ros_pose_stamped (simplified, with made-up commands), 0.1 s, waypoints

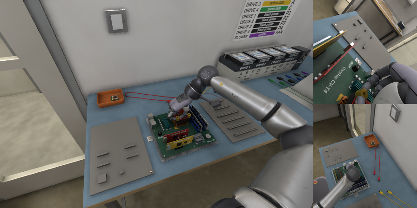R 405 -301 57, 0 0 -100, 28 96 0, 4, tips 14 27 90, 15 49 92, 5 37 53, -9 36 47. Base. Head -30 42. Camera 122 -44 476, 64 -37 -67, -50 -87 0
pose: {position: {x: 0.4053, y: -0.3009, z: 0.0572}, orientation: {x: 0.140, y: 0.990, z: -0.002, w: 0.002}}
gripper: {position: 0.0039}
thumb: {thumb_x: 0.0143, thumb_y: 0.0266, thumb_z: 0.0900}
index: {index_x: 0.0151, index_y: 0.0488, index_z: 0.0920}
middle: {middle_x: 0.0053, middle_y: 0.0374, middle_z: 0.0531}
ring: {ring_x: -0.0089, ring_y: 0.0362, ring_z: 0.0469}
base: {forward: 0.0000, left: 0.0000, turn_left: 0.000}
head: {pan: -0.525, tilt: 0.732}

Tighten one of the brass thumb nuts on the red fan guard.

pose: {position: {x: 0.4053, y: -0.3017, z: 0.0566}, orientation: {x: 0.173, y: 0.985, z: -0.001, w: 0.001}}
gripper: {position: 0.0000}
thumb: {thumb_x: 0.0158, thumb_y: 0.0398, thumb_z: 0.0835}
index: {index_x: 0.0181, index_y: 0.0338, index_z: 0.0830}
middle: {middle_x: 0.0053, middle_y: 0.0375, middle_z: 0.0530}
ring: {ring_x: -0.0088, ring_y: 0.0353, ring_z: 0.0476}
base: {forward: 0.0006, left: 0.0005, turn_left: -0.001}
head: {pan: -0.527, tilt: 0.732}
